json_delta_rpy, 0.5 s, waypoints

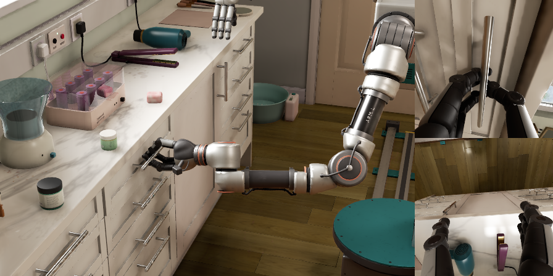R 622 18 260, 0 0 -100, 0 100 0, 126, tips 0 -75 145, 23 74 147, 0 74 147, -23 74 147. L 697 537 30, 99 0 -14, 14 0 99, 0, tips 0 2 141, 23 5 143, 0 -13 149, -23 5 142. Camera -24 2161 958, 29 -85 -44, -95 -32 -1

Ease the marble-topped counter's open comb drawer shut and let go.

{"right": {"position": {"x": -0.4, "y": 0.3, "z": 0.2}}, "left": {"position": {"x": -61.4, "y": 0.4, "z": 7.7}, "rotation": {"roll": 0.1, "pitch": 0.0, "yaw": 0.0}, "grip": 0.38, "thumb": {"thumb_x": 0.0, "thumb_y": 31.4, "thumb_z": 3.4}, "index": {"index_x": 0.0, "index_y": -41.6, "index_z": 2.8}, "middle": {"middle_x": 0.0, "middle_y": -17.4, "middle_z": -1.5}, "ring": {"ring_x": 0.0, "ring_y": -37.7, "ring_z": 4.2}}}
